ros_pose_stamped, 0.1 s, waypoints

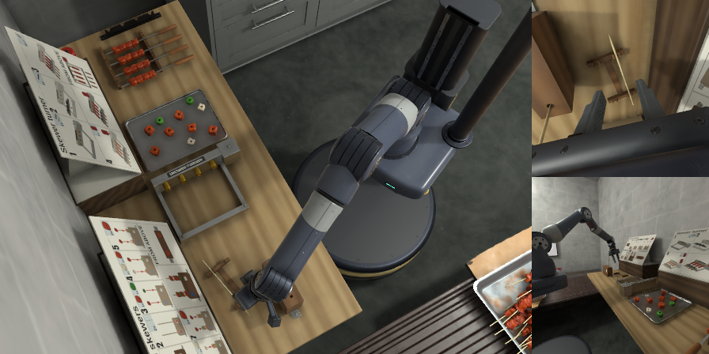R 680 -36 134, 10 -30 -95, 97 -18 16, 43. Base. Camera 904 178 1621, -31 -23 -92, -62 78 2
pose: {position: {x: 0.6804, y: -0.0358, z: 0.1342}, orientation: {x: 0.766, y: 0.622, z: -0.054, w: 0.150}}
gripper: {position: 0.0434}
base: {forward: 0.0000, left: 0.0000, turn_left: 0.000}

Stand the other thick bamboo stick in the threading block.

pose: {position: {x: 0.6811, y: -0.0710, z: 0.0800}, orientation: {x: 0.759, y: 0.600, z: -0.113, w: 0.226}}
gripper: {position: 0.0134}
base: {forward: 0.0000, left: -0.0001, turn_left: 0.000}
